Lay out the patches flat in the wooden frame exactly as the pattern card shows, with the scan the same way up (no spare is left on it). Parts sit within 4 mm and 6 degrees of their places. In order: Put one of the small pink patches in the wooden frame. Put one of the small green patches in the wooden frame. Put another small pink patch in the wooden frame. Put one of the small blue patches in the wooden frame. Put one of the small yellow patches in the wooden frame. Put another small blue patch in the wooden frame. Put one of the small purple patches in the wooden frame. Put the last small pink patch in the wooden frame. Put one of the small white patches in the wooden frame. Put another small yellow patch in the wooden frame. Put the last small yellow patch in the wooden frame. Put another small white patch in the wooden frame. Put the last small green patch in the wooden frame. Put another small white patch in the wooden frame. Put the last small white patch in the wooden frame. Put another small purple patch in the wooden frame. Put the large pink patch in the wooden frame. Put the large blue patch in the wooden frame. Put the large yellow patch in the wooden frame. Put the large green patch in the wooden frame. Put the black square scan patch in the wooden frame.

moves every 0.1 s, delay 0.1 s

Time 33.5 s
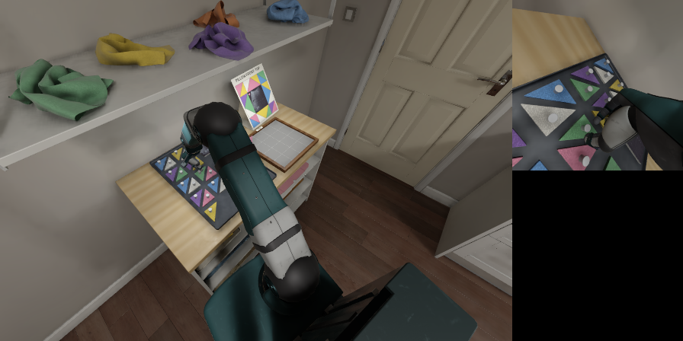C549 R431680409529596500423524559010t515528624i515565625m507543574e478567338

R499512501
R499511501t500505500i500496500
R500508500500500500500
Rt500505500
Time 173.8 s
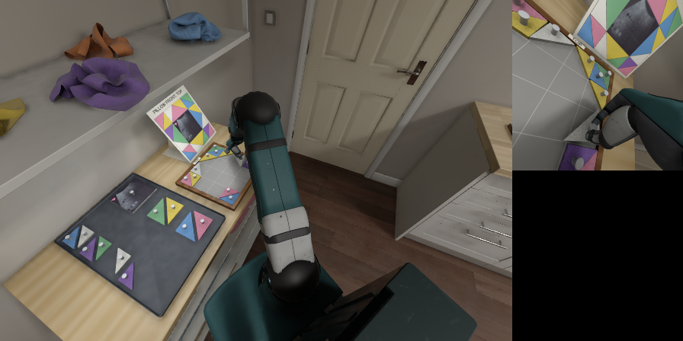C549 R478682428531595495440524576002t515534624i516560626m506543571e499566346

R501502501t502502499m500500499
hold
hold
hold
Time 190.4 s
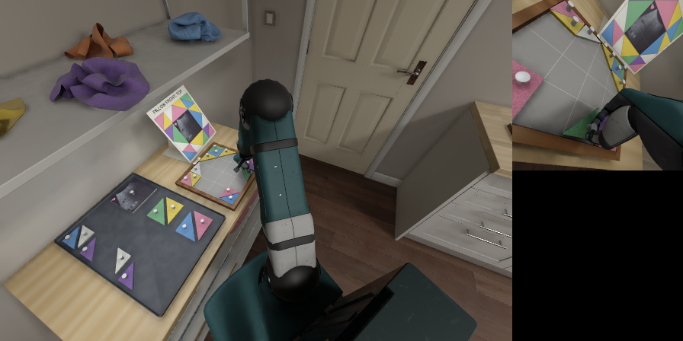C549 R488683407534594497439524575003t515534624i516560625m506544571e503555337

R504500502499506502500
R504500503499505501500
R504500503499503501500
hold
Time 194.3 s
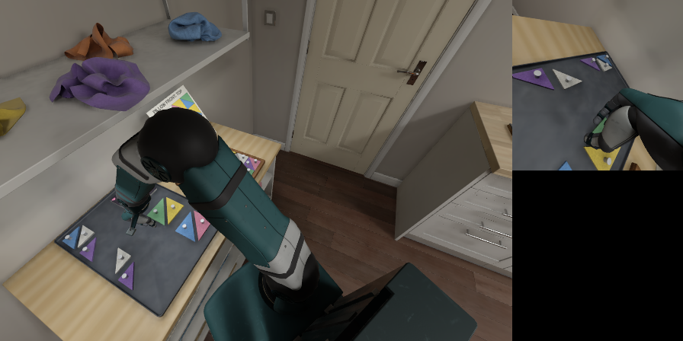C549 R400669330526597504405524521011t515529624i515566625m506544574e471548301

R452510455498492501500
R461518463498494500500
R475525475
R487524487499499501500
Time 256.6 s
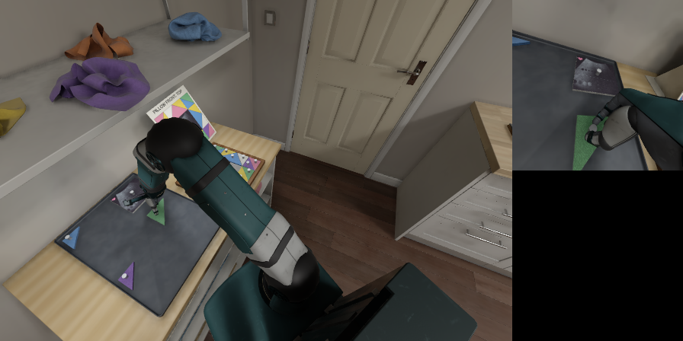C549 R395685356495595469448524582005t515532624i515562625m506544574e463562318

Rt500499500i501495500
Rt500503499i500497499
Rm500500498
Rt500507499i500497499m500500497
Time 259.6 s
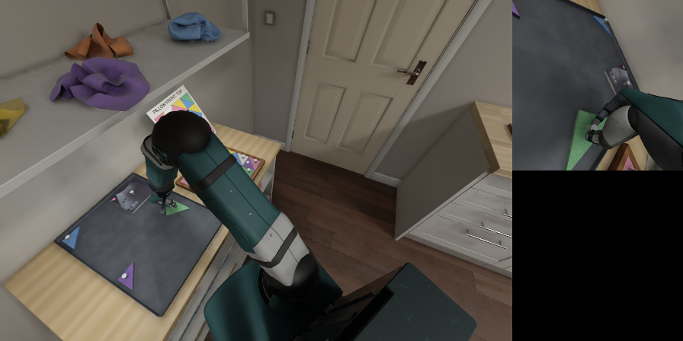C549 R410686362528595516405524522004t515533625i516560626m506544570e467559318

hold
Rt500498500
Ri499504501
R500496500t500499500i499505501m500500502
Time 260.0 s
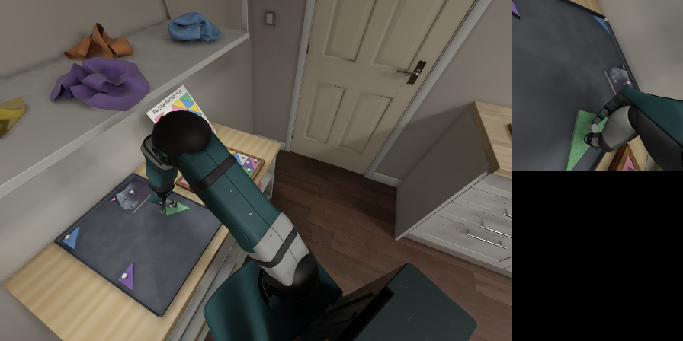C549 R410686362528595516405524522010t515528625i515563625m506544570e467559318

R500486500i500506501
R500482501498506502500i500502500m500500502
R501486502494517504500t501500500i500499500m500500502
R501493504490526506500i500498499m500500502
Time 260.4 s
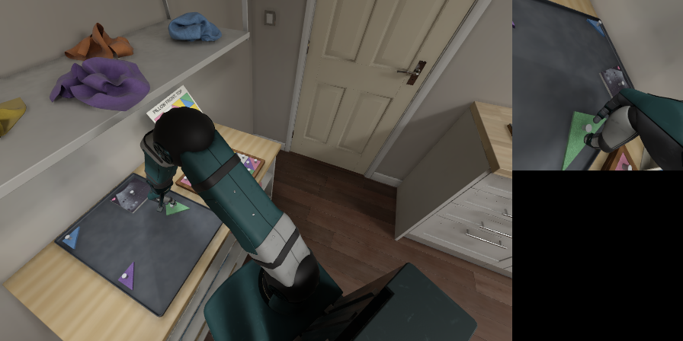C549 R410681362527595513407523527013t515528625i515568626m507544572e469556317

R501498505488531507500
R502500504488533508500m500500502
R503501503488533508500
R503501503490529507500
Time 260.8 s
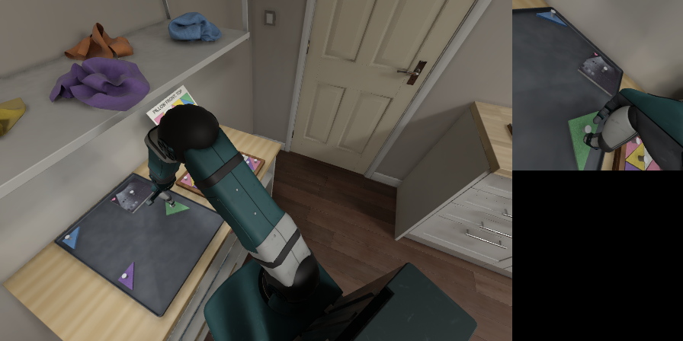C549 R410680362516598486425521562012t515528625i515566625m507544574e471556318

R502501503492523506500
R502501502495516504500
R501500501497509502500
hold
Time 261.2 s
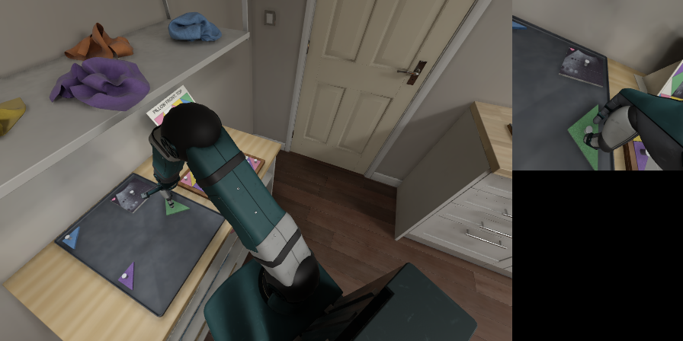C549 R410680363503596473445524580012t515528625i515566625m507544574e471556319

R500500500500501500500
hold
hold
R500500500500500500500
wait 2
R500505500
R500510500
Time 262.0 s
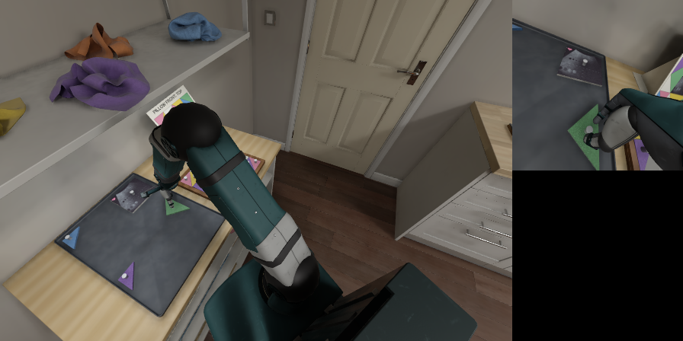C549 R410680362502596472446524581012t515528625i515566625m507544574e471556319

R500512501
R500511501t500506499i500496500
R500508500
R500504500i500496500
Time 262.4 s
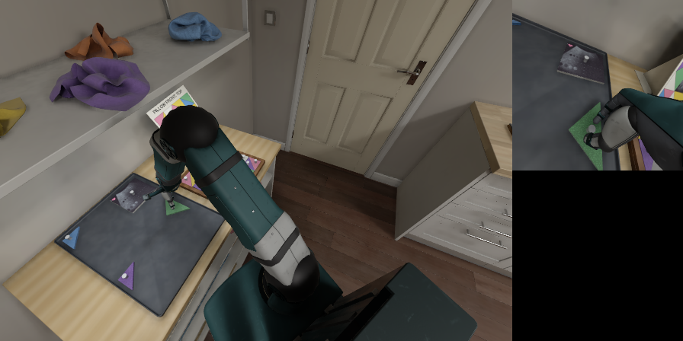C549 R410685363502596472446524581011t515529625i515565625m507544574e470558320

Rt500503500i501496500
Rt500503500i501496500
Ri501496500
Rt500501499i500498499m500500499
Rt500501499i500498499m500500497
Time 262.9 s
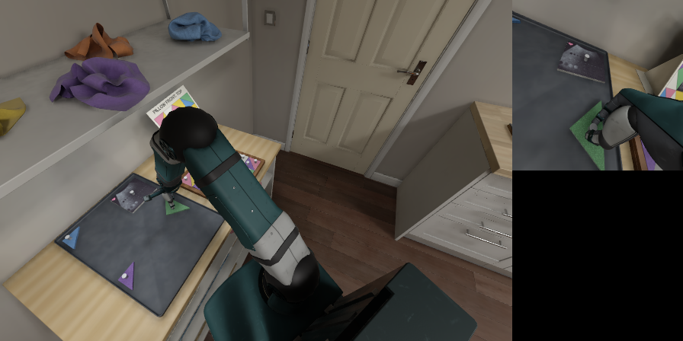C549 R410686363502596472446524581003t516533624i516560625m507544574e469559321

Rt500504499i500496499
R500498500m500500497
R501488501m500500497
R504475503
R514463510501500499500
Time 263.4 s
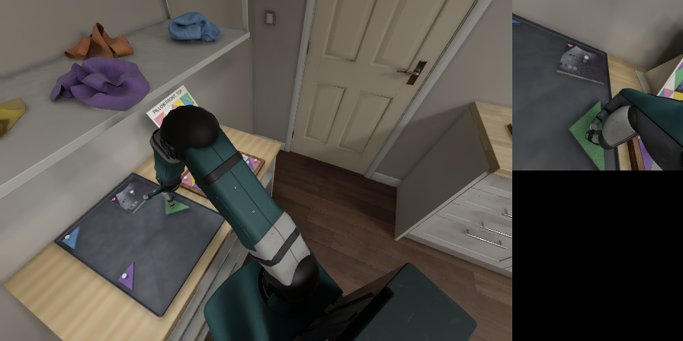C549 R411682363502596473446524581002t515534624i516560626m507544570e470558320

R526459518502499498500
R539470529503499496500
R549485536503499495500
R554496541503499494500
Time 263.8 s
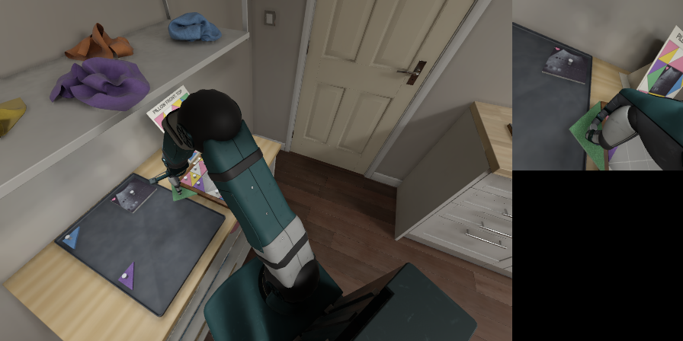C549 R423669372506597476446523581002t515534624i516560626m507544569e480549317

R555503541504498494500
R548518535503498495500
R537531527502499496500
R523534517
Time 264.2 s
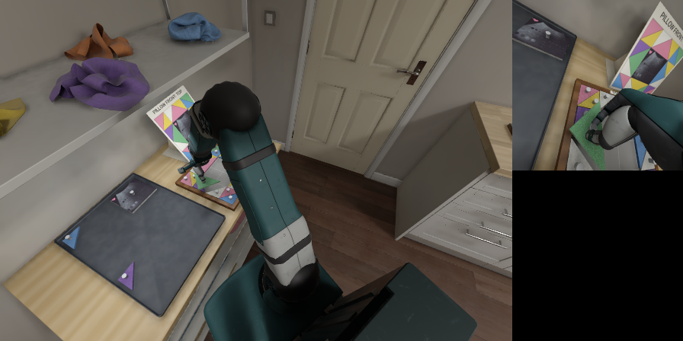C549 R443673386513597480447524581002t515534624i516560626m507544569e487550323

R512528509501500499500
R505517504
R503508502
R502503501
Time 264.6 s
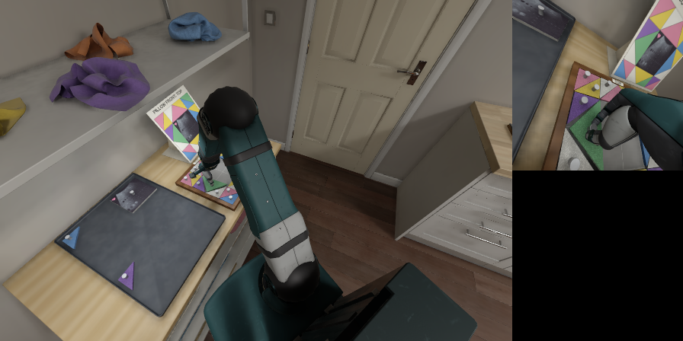C549 R448683390515597481447524581003t515534624i516560626m507544569e486555331

R501501500
hold
hold
R500501499499502500500
R500501499499503501500
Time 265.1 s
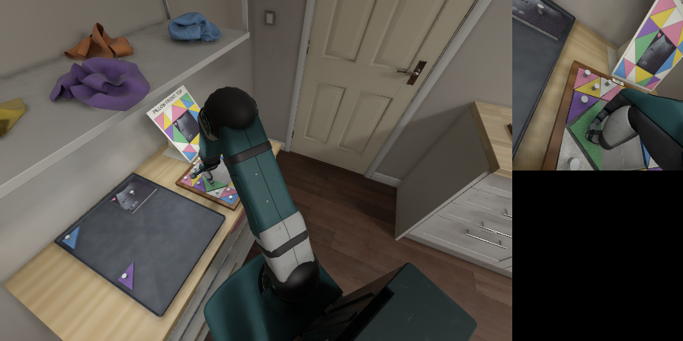C549 R448683390515597481447524581003t515534624i516559626m507544569e486556331

R500501498499504502500
R500500498499505502500
R499500497499504501500
R499501497499503501500
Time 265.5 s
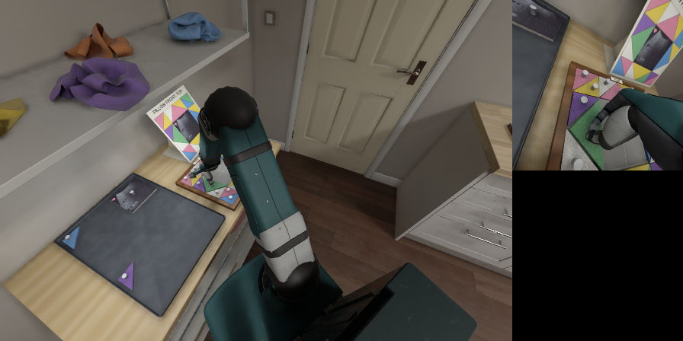C549 R448683389511597479452524584003t515534624i516559626m507544569e486556331

R499501497
hold
hold
Rt502503499
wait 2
Rt501502500i500499500
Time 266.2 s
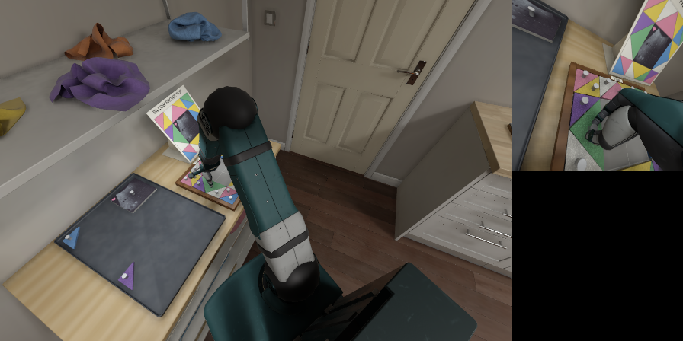C549 R447683388510597478453524585003t515534624i516559625m507544569e486555331

Rt499500500i500501500
Rt500498500i500502500
Rt500496500i500504500
hold
Rt500498500
Ri499503500
Ri499503500
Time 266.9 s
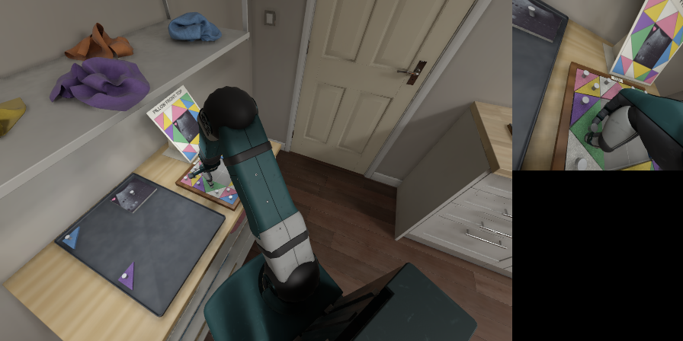C549 R447683388510597478453524585008t515530624i516562625m507544569e486555331

R500495500t500499500i499504500
R500486500i499505500
R493476499500499500500i500502500m500500501
R482469498500497500500t500499500m500500502
R466473496500495500500i500499500m500499503
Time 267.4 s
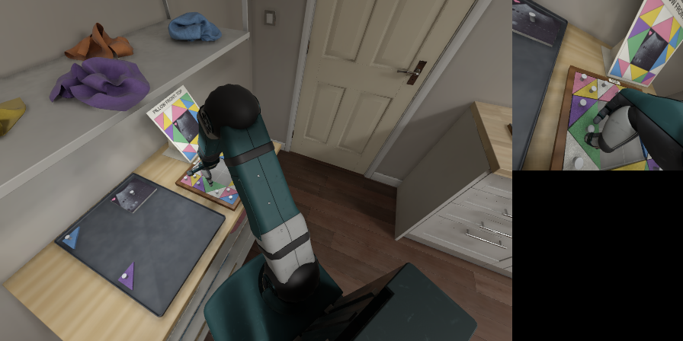C549 R446678388510597478453524585011t515529624i515566625m507544569e487553328

R450485495500492501500m500499503
R440496494499491501500m499500502
R436500493499491500500m499501502
R436500492499492501500
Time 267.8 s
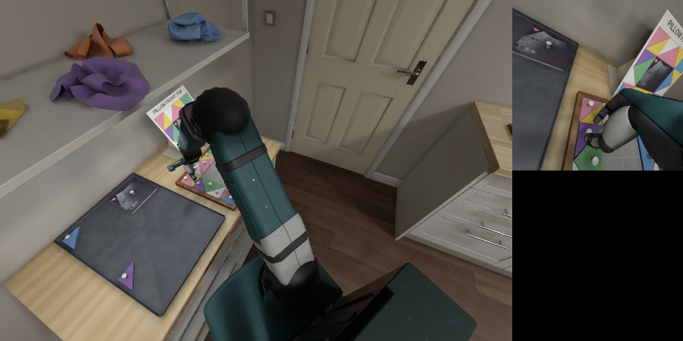C549 R428671386512597479444524579010t515529624i515566625m507543573e481554325

R436500492500492501500
R436501492500492501500m500500501
R436501492500493501500
R437500492500494501500
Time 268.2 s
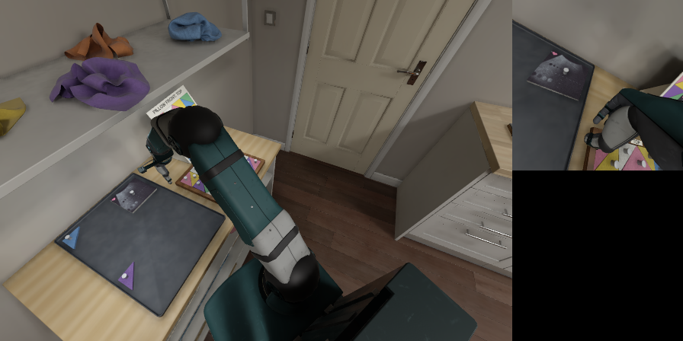C549 R402671384514597479435525572011t515529624i515566625m506544574e469563326

R437500492500494502500
R439503492500495502500
R442507493500495501500
R453514495500496501500
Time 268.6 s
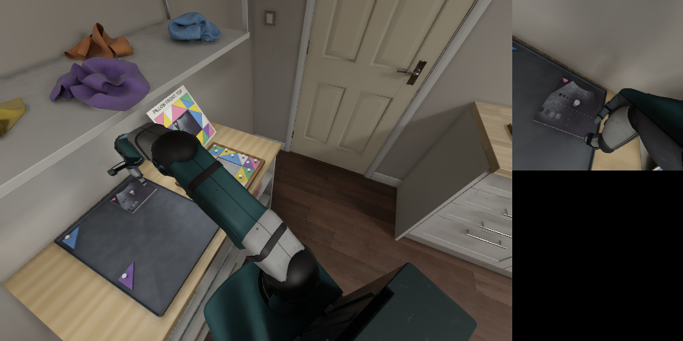C549 R376671381515597480429525566011t515529624i515566625m506543574e456578326

R469522496
R485521498
R495513499
R499506500
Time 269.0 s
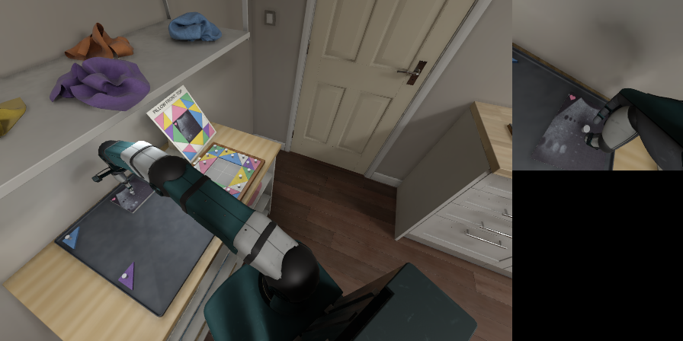C549 R362678380516597480426525563011t515529624i515566625m506543574e448596327

R500503500
hold
hold
hold
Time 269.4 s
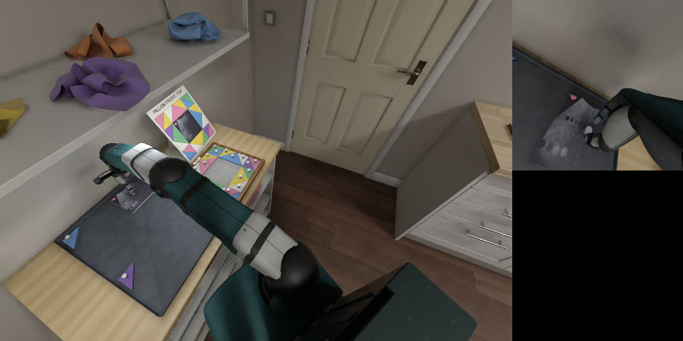C549 R362680380515597480426524563011t515529624i515566625m506543574e448597327

R501505500
R501510500
R501513500
R500511501t500504500i500496500
R500507500
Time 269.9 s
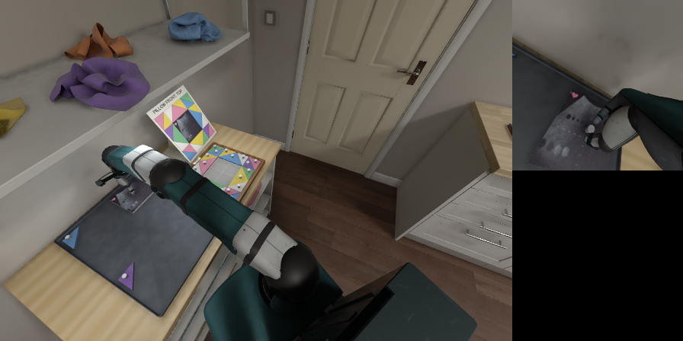C549 R362683380515597480426524563011t515529624i515566625m506543574e448598327

R500504500t500504500i500496500
Rt500504500i500495500
Rt500499500
Ri500495500
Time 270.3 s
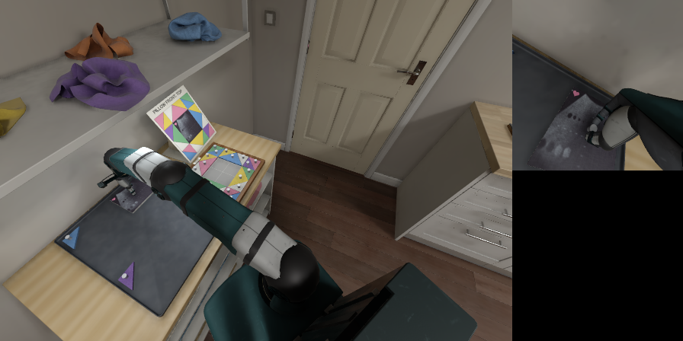C549 R362686380515597480426524563005t515532624i515561625m506543574e447600328

Rt500501500i500499500
Rt501506499i501495499m500500498
Ri501496498m500500497
R501498500500499500500t501507498i501494498
R501489498501498500500m500500497
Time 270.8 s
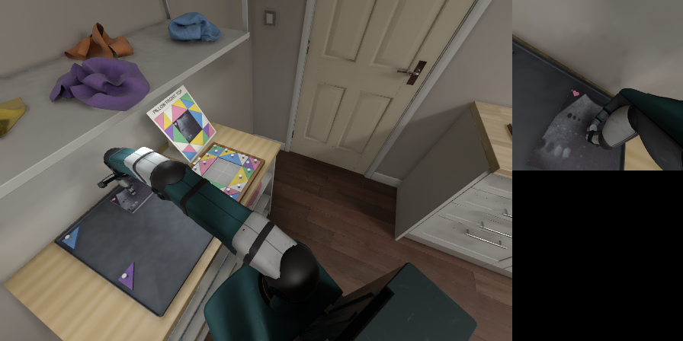C549 R362686380515597480426524563003t515533624i516558626m506544573e447600328

R503479494502494499500t500506499m500500497
R510479484506484498500t500505499m500500497
R516487474510474496500m500500497
R520494467512467495500
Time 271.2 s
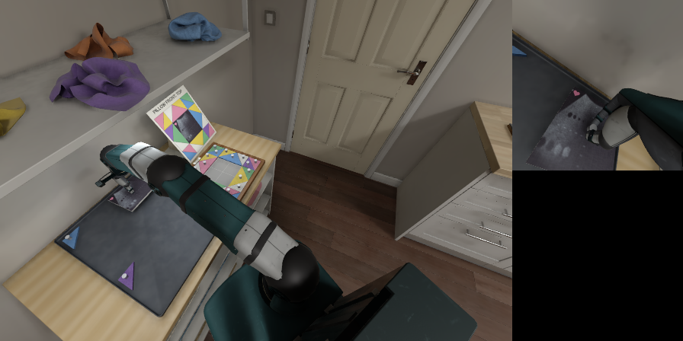C549 R364680377518597486420523556002t515534624i516559625m506544569e449591325

R521497465513465494500
R520499468512468495500
R517501472510473496500
R511508484506483497500
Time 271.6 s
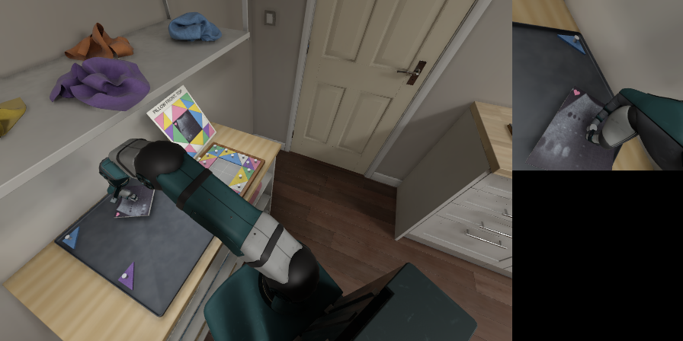C549 R372678365525596515404522517002t515534624i516558625m506544568e453574318

R504514494503493498500
R501517501
R500515502
R500509502
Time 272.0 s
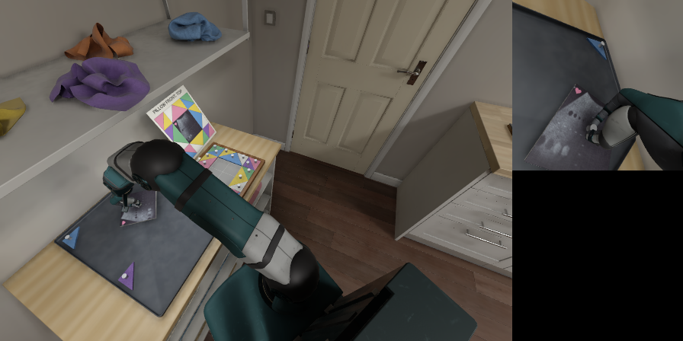C549 R375683361525594525403524503002t515534624i516558625m506544568e453573316

R500505501
hold
R500501500
hold
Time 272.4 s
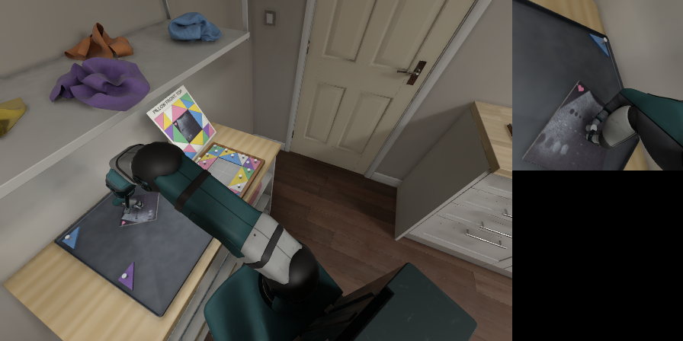C549 R375685362525594525403524504002t515533624i516558625m506544568e452575317

hold
Rt501505499i501497499m500500499
Rt500502500i500499500
Rt500499500i500501500m500500501
Rt500497500i499503500m500500501
Rt500496500i499504500
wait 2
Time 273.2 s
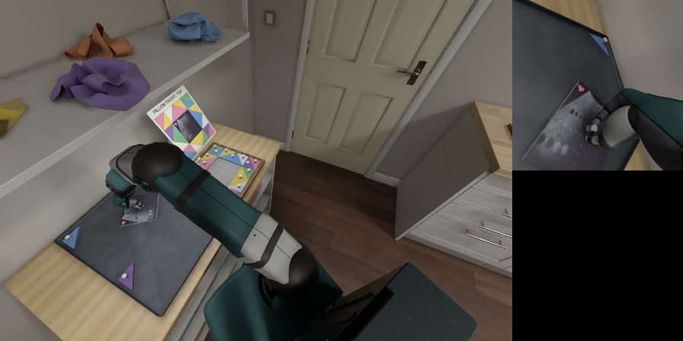C549 R375686362525594524403524504006t514530625i516560625m506544568e452575317

Ri500503500
Ri500504500
hold
R500499500t500499500i499505501m500500501
R500491500i499505501m500499503
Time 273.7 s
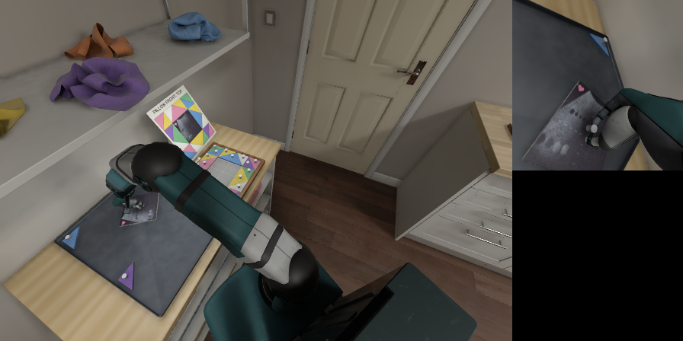C549 R375686362525594524403524504010t514529625i516563625m506544568e452575317

R500483500499502501500i499505501m500499504
R501484501497511506500t501500500i500501500
R502491502494521511500i500499500m500500502
R502498502492526515500m500500502
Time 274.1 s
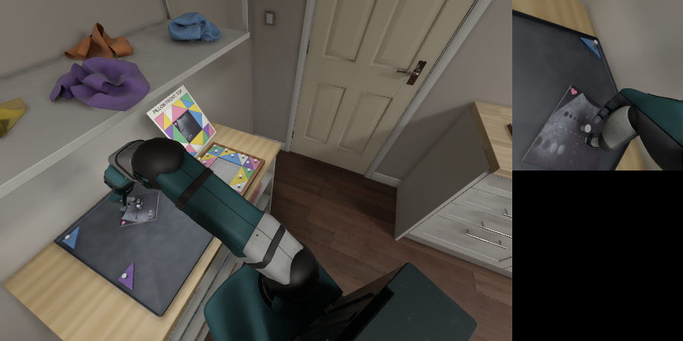C549 R375680362522596520403519513012t515528625i515567626m506543572e454572316

R503501502491527516500
R503502502492523514500
R503502502493518511500m500501501
R501502501496511507500
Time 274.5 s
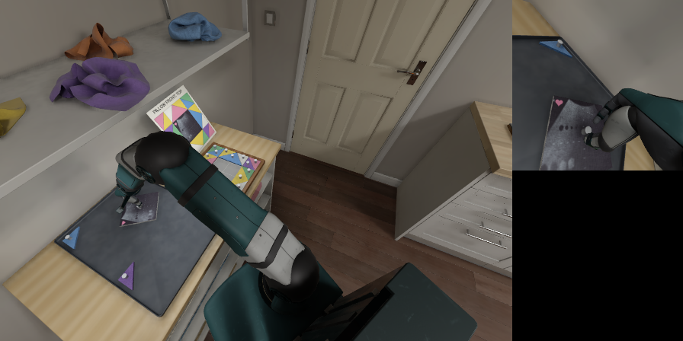C549 R376681362505600503411503546011t515528625i515566626m506543573e456568316

R501501500498505504500
R500500500
hold
hold
hold
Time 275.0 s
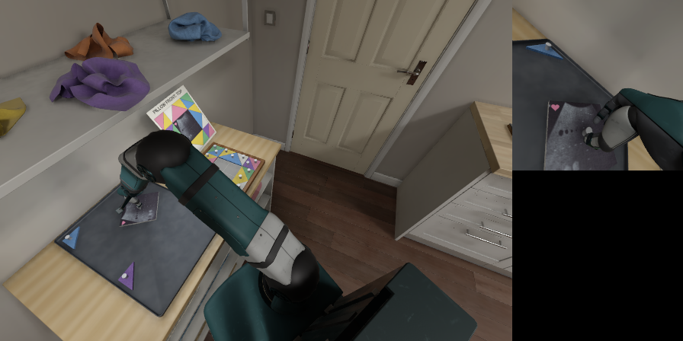C549 R376681362500600500415500552012t515528625i515566626m506544574e457568317

R500505501500500500500
R500509501
R500511501
R500510500t500506500i500494500
R501507500
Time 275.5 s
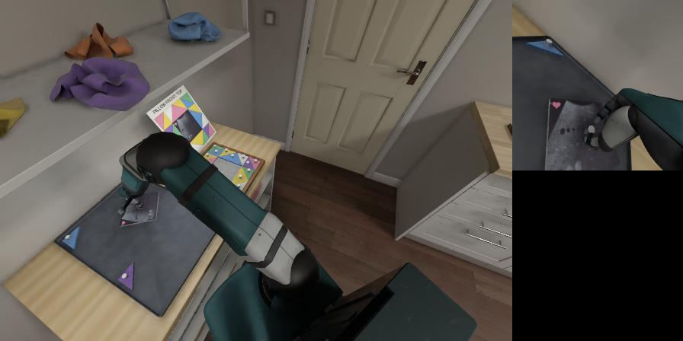C549 R376684362500600500415500552012t515528625i515566626m506544574e456570317

Rt500506500i501493500
R500501501t500506500i501493500
Rt500506500i501494500
R500501500t500502499i500497499
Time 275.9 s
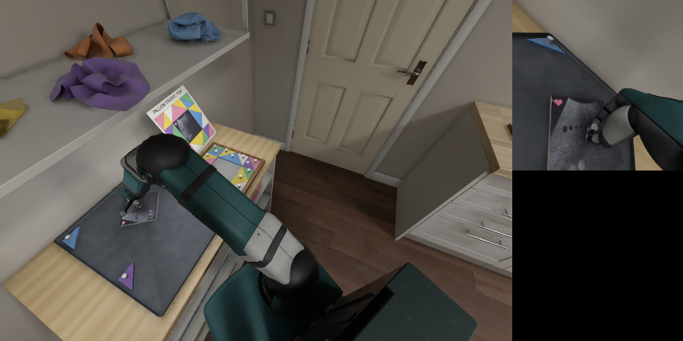C549 R376686362500600500415500552002t515534625i516559626m506544574e455571318

Rt500506498i501494498m500500499
Rt501510496i502491496m500500497
Rt501511496i502490496
R500498500t501511497i502489497m500500497
